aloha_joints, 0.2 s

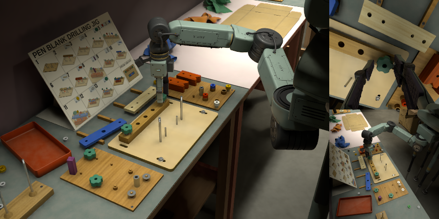R joints 62 103 -78 98 -75 100 15, 717 -102 916, 0 0 -100, 39 -92 0, 45. Torso joints 584. Base. Camera 58 920 1668, 44 -70 -56, -86 -52 -3
[1.086, 1.792, -1.354, 1.702, -1.316, 1.751, 0.265, 0.37, 0.584, 0.000, 0.000, 0.000]

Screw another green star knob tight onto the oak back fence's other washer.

[1.089, 1.810, -1.364, 1.704, -1.303, 1.739, -0.221, 0.38, 0.582, 0.000, 0.000, 0.000]
